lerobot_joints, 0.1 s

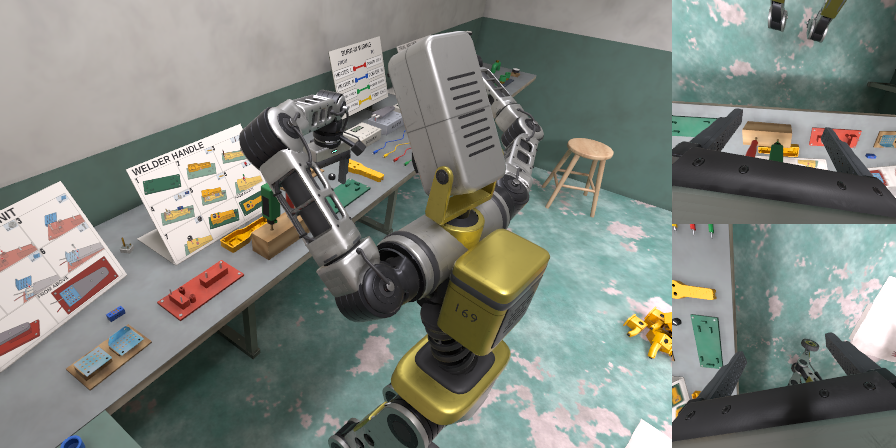R joints 109 73 -84 59 -97 113 45, 403 -589 304, 0 0 -100, -87 -50 -1, 110. L joints 132 8 -114 88 -46 79 -114, 403 -11 311, 0 0 -100, 0 100 0, 110. Torso joints 433. Base. Camera -262 642 883, 55 -59 -59, -70 -72 6
{"right_j1.pos": 108.6, "right_j2.pos": 72.6, "right_j3.pos": -84.5, "right_j4.pos": 58.6, "right_j5.pos": -97.4, "right_j6.pos": 112.6, "right_j7.pos": 45.0, "right_grip.pos": 100, "left_j1.pos": 132.4, "left_j2.pos": 7.7, "left_j3.pos": -114.2, "left_j4.pos": 87.6, "left_j5.pos": -46.5, "left_j6.pos": 78.8, "left_j7.pos": -113.8, "left_grip.pos": 100, "t1.pos": 432.9, "forward.pos": 0.0, "left.pos": 0.0, "turn_left.pos": 0.0}

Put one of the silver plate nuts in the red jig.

{"right_j1.pos": 108.5, "right_j2.pos": 72.4, "right_j3.pos": -84.5, "right_j4.pos": 58.4, "right_j5.pos": -97.4, "right_j6.pos": 112.6, "right_j7.pos": 44.9, "right_grip.pos": 100, "left_j1.pos": 132.3, "left_j2.pos": 7.7, "left_j3.pos": -114.2, "left_j4.pos": 87.4, "left_j5.pos": -46.4, "left_j6.pos": 78.9, "left_j7.pos": -113.9, "left_grip.pos": 100, "t1.pos": 432.8, "forward.pos": 43.5, "left.pos": 0.0, "turn_left.pos": 0.1}
